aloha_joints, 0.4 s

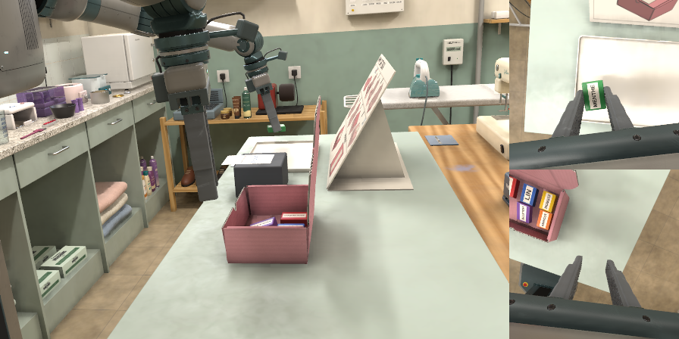R joints 103 61 -115 125 -97 73 -120, 498 -321 184, 7 0 -100, 8 -100 0, 45. L joints 59 71 -75 92 72 -63 29, 601 552 72, 25 3 -97, 9 -100 0, 37. Torso joints 838. Base. Camera 590 -998 406, -4 96 -29, 100 2 -7
[1.021, 1.237, -1.303, 1.614, 1.252, -1.103, 0.508, 0.29, 1.791, 1.063, -2.005, 2.190, -1.693, 1.277, -2.095, 0.35, 0.838, 0.000, 0.000, 0.000]

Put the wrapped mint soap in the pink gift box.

[1.028, 1.239, -1.298, 1.617, 1.259, -1.116, 0.504, 0.20, 1.791, 1.063, -2.005, 2.190, -1.693, 1.277, -2.095, 0.35, 0.838, 0.000, 0.000, 0.000]
